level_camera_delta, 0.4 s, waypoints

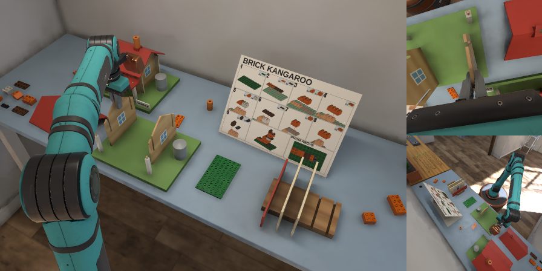R -301 821 899, 0 100 0, -88 0 47, 5. Base. Camera 977, 0 74 68, 100 0 0

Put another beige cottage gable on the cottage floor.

R500507499500500500495 B500500500
